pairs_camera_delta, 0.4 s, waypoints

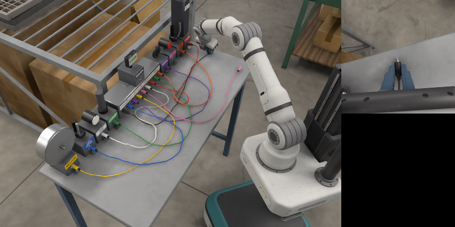R 217 -344 1785, 28 37 89, 75 50 -44, 13. Base. Camera 1956, 0 -67 -75

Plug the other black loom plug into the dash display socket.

position x=-2 y=-12 z=-16 rotation rx=+0.0 ry=-1.3 rz=-1.5 grip=-13 | base forward=+0 left=+0 turn_left=+0.0
